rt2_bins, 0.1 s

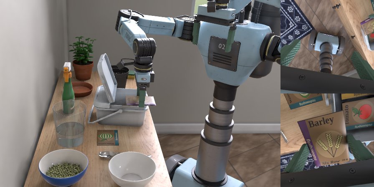R 486 -145 146, 0 0 -100, -72 -69 0, 81. L 422 86 406, 0 0 -100, 0 -100 0, 110. Camera 1393 537 678, -73 -55 -41, -62 78 6

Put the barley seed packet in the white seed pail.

0 117 115 127 128 127 124 75 128 128 128 128 128 128 0
